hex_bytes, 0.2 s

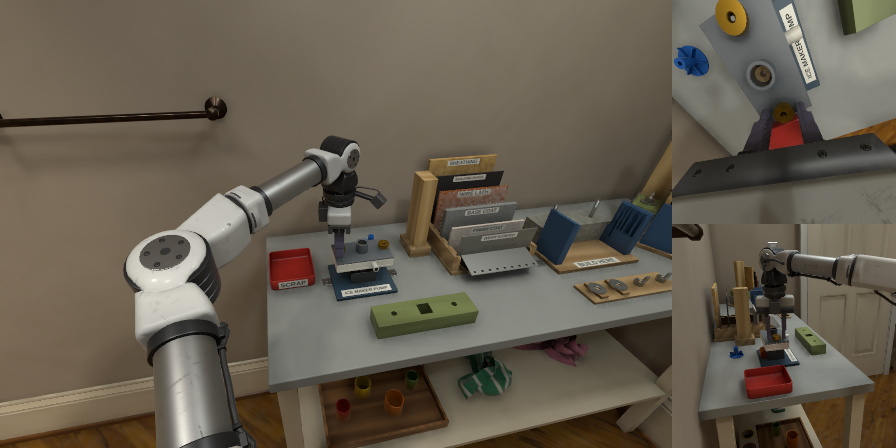R 8 434 584, 0 100 0, -2 0 -100, 34. Camera 1341, 0 54 84, 100 0 0

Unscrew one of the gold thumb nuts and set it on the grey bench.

802802806802807D99AFF
